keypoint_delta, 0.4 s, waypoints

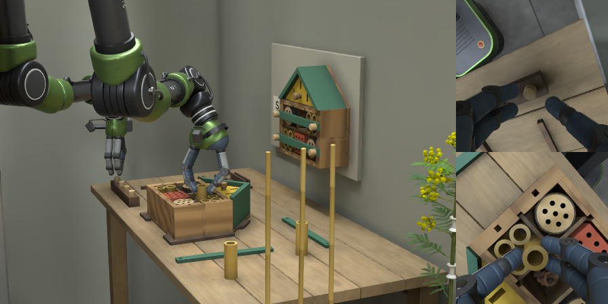R -58 452 1659, -12 97 -19, -96 -6 26, 17, tips 0 -16 145, 12 18 146, -12 18 146. L -306 492 2009, -1 100 -9, 13 9 99, 27, tips 0 23 145, 12 -22 147, -12 -22 147. Base. Camera 555, 0 22 98, 100 1 0

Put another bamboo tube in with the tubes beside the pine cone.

R499506500486500504515502496t500508498i500493498m500493498 L500500500499500496501500504t500501500i500500500m500500500 B500500500
